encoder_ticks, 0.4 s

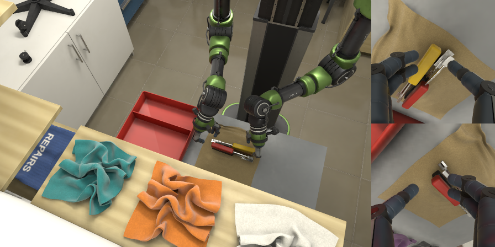R joints -14 -18 113 -23 -69 -124, 396 -160 92, 0 16 -99, -82 57 9, 42, tips 0 -30 146, 12 29 146, -12 29 146. L joints -43 -9 104 -36 -83 -106, 372 32 80, -3 -2 -100, 86 50 -4, 42, tips 0 30 145, 12 -29 146, -12 -29 146. Torso joints 751. Base. Camera 891 22 1183, -42 -24 -88, -37 93 -8
1886,1846,3336,1784,1268,632,42,0,-30,146,12,29,146,-12,29,146,1563,1946,3227,1639,1101,839,42,0,30,145,12,-29,146,-12,-29,146,751,0,0,2048

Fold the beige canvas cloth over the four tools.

1878,1914,3271,1824,1346,450,42,0,-30,145,12,29,147,-12,28,147,1639,1996,3181,1699,1251,617,42,0,30,145,12,-29,146,-12,-30,146,751,0,0,2048
